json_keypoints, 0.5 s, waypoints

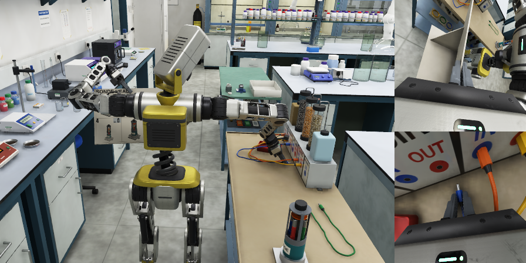R 341 -617 17, -7 -58 -81, -99 11 1, 14. L 415 259 378, -25 -70 -67, -86 -15 48, 3. Base. Camera -1347 -176 886, 92 3 -38, 4 -100 2
{"right": {"points": [349.1, -547.6, 114.4, 357.6, -618.6, 16.6, 324.0, -614.8, 16.8]}, "left": {"points": [445.2, 342.7, 457.8, 404.9, 257.2, 383.1, 424.6, 260.5, 372.1]}, "base": [0.0, 0.0, 0.000]}

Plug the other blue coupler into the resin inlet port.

{"right": {"points": [359.0, -544.7, 138.3, 364.9, -615.6, 41.1, 345.0, -613.7, 40.6]}, "left": {"points": [445.4, 342.9, 458.2, 406.0, 257.4, 383.2, 423.3, 260.3, 373.4]}, "base": [0.0, 0.1, 0.000]}
